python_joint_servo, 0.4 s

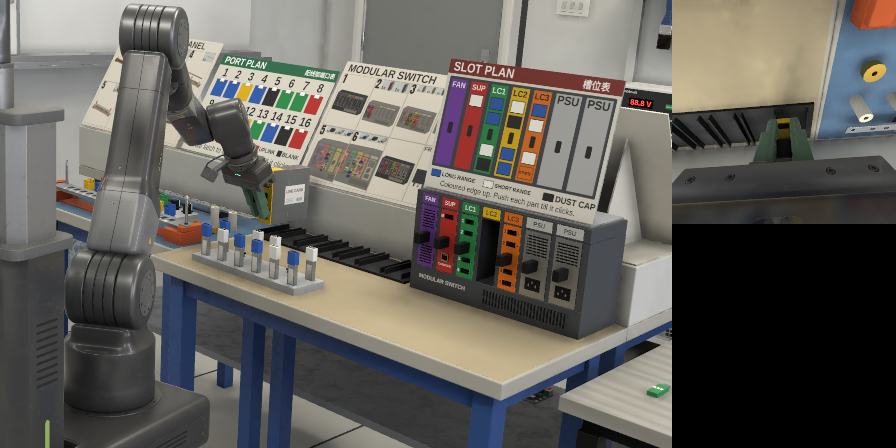R joints -22 34 81 -21 45 47, 654 120 72, 43 -9 -90, 21 98 0, 14. Torso joints 286. Base. Camera -1108 -1046 574, 85 47 -24, 50 -86 7
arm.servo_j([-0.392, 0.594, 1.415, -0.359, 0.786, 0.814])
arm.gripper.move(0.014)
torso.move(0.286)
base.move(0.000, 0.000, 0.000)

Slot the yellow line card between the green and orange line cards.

arm.servo_j([-0.265, 0.475, 1.590, -0.328, 0.691, 0.690])
arm.gripper.move(0.000)
